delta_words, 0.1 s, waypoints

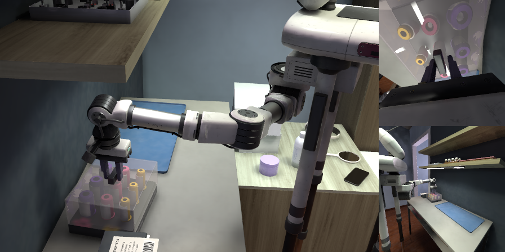R -199 640 913, 3 99 16, -98 0 19, 29. Base. Camera 1555, 1 46 89, 100 -3 0

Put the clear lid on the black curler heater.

R right 1 down 3 tipaway 0 open 1 B500500500
